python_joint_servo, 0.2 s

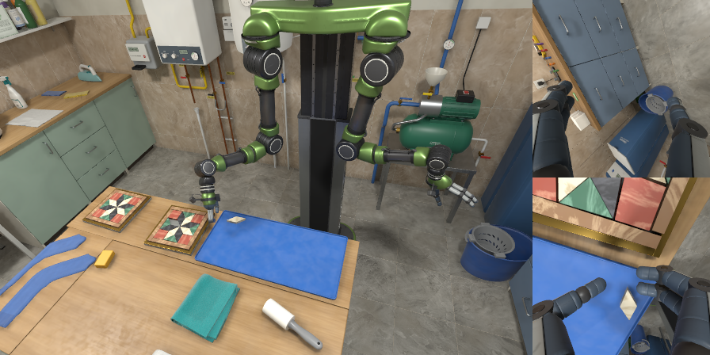R joints 32 -5 107 33 -78 124, 442 -381 902, 1 0 -100, -92 -39 -1, 37, tips 0 -27 129, 12 26 131, -12 26 131. L joints 74 -18 124 -12 -100 -15, 156 584 952, 17 68 -71, -48 -58 -66, 126, tips 0 75 145, 12 -74 147, -12 -74 147. Torso joints 728. Base. Camera 1182 211 1874, -70 -30 -65, -32 94 -9
right.servo_j([0.567, -0.085, 1.862, 0.572, -1.360, 2.172])
right.gripper.move(0.037)
right.move_thumb(0.000, -0.027, 0.129)
right.move_index(0.012, 0.026, 0.131)
right.move_middle(-0.012, 0.026, 0.131)
left.servo_j([1.299, -0.308, 2.156, -0.215, -1.744, -0.268])
left.gripper.move(0.126)
left.move_thumb(0.000, 0.075, 0.145)
left.move_index(0.012, -0.074, 0.147)
left.move_middle(-0.012, -0.074, 0.147)
torso.move(0.728)
base.move(0.000, 0.000, 0.000)

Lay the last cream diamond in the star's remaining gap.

right.servo_j([0.446, -0.237, 1.974, 0.522, -1.259, 2.274])
right.move_index(0.012, 0.027, 0.131)
left.servo_j([1.297, -0.308, 2.156, -0.216, -1.745, -0.267])
